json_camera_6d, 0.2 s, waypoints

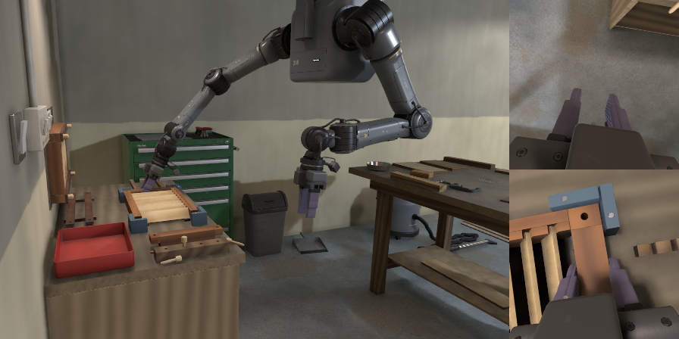R -473 92 1649, -45 89 -2, -41 -19 89, 38. L 149 120 1099, -10 99 12, -37 -15 92, 35. Base. Camera 458, 2 -98 -20
{"right": {"position": [-0.473, 0.092, 1.649], "rotation": [-0.794, -0.410, -0.450, -0.409, -0.188, 0.893], "gripper": 0.038}, "left": {"position": [0.149, 0.120, 1.099], "rotation": [-0.923, -0.045, -0.382, -0.372, -0.153, 0.916], "gripper": 0.035}, "base": [0.000, 0.000, 0.000]}

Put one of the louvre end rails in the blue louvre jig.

{"right": {"position": [-0.473, 0.092, 1.649], "rotation": [-0.794, -0.410, -0.450, -0.409, -0.188, 0.893], "gripper": 0.053}, "left": {"position": [0.149, 0.120, 1.099], "rotation": [-0.923, -0.045, -0.382, -0.372, -0.153, 0.916], "gripper": 0.035}, "base": [0.000, 0.000, 0.000]}
